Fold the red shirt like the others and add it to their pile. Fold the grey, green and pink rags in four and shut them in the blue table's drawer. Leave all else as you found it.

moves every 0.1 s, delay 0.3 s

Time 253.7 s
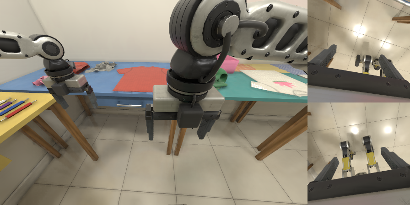C538 R513554288500600500600500502110e584509298 L425567332500600500600500502110e390497271 E499538

hold
R512501503
R530502507
R541502510
R543502510
R544502510
R544502511e537511469
R544503511
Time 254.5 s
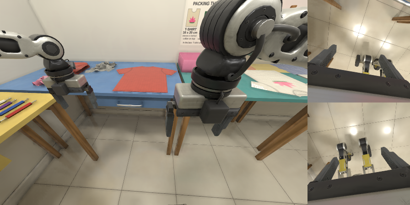C538 R526555291499600500600501502110e595513293 L425567332500600500600500502110e390497271 E499538

R543503510
R543503510
R544502510
R544502510
R543502511
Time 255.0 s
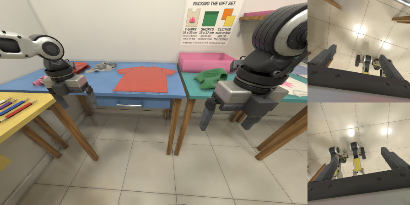C538 R548556296499600500600501502110e615521276 L425567332500600500600500502110e390497271 E499538

R543502511
R543502510
R532502507
R514501504
hold
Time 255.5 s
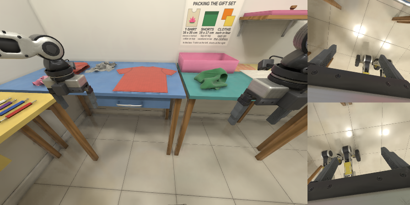C538 R572557302499600500600501502110e625526258 L425567332500600500600500502110e390497271 E499538

hold
hold
hold
hold
hold
R500501500e501495498 Le500498501
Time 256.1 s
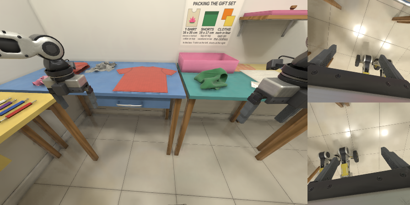C538 R580558304500600500600500502110e626527254 L425567332500600500600500502110e390497271 E499538

Re501493497 L500501500e500496501
Re501492497 Le499494502
Re501492497 Le499493503
Re501490497 Le500492503
Re501489496 Le500491503
Re501488496 Le500490504
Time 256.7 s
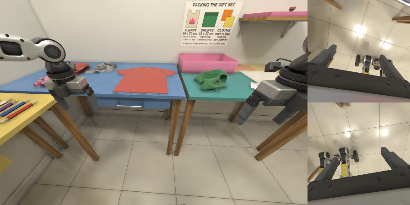C538 R580560304500600500600500502110e626527253 L425570332500600500600500502110e390498271 E499538

Re501486496 Le500488504
Re501485496 Le500488505
Re501484496 Le500487505
Re501483497 Le500487505
Re501483497 Le501487506
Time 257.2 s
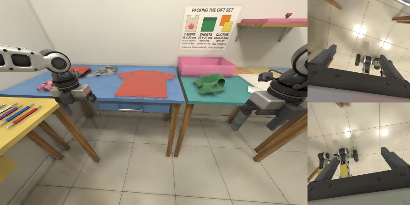C538 R580568304500600500600500502110e627529251 L425578332500600500600500502110e390500273 E499538

Re501483498 Le501487506
Re500483498 Le501487506
Re500482499 Le502487506
Re500483499 Le502488506
Re500484500 Le501489506
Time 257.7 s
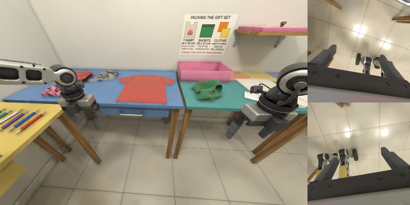C538 R580579304500600500600500502110e627531249 L425589332500600500600500502110e390504276 E499538

Re500483500 Le502488506
Re500483501 Le502488506
Re500483501 Le502488507
Re500482502 Le503487507
Re499483502 Le504488507
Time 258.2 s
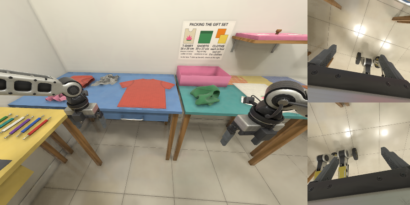C538 R580590304500600500600500502110e627532249 L425600332500600500600500502110e391509280 E499538

Re499486502 Le505488506
Re500489501 L500499500e506487506
R500499500e500492501 Le507488506
R500499500e500493501 Le506490505
Re500494501
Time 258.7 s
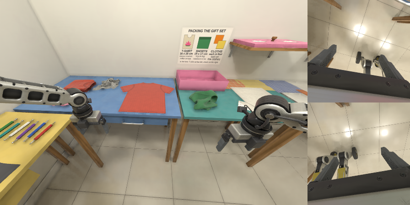C538 R580601304500600500600500502110e627534250 L425610332500600500600500502110e393513283 E499538

R500499500 L500499500
hold
hold
hold
E503500
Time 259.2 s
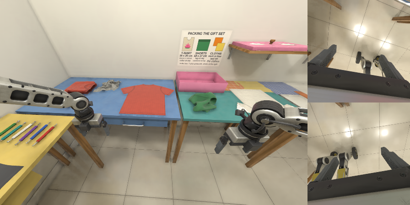C538 R580605304500600500600500502110e627534251 L425614332500600500600500502110e396512286 E499538

E518501
E546501
E580502
E610503
E631504
E640505
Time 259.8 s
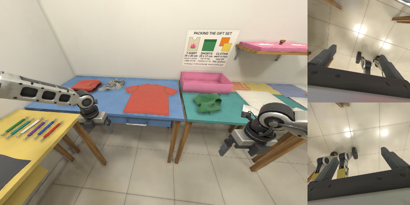C538 R585604298500600500600500495110e628534242 L433614337500600500600500495110e400512293 E503538

E637504
E620504
E592503
E556502
hold
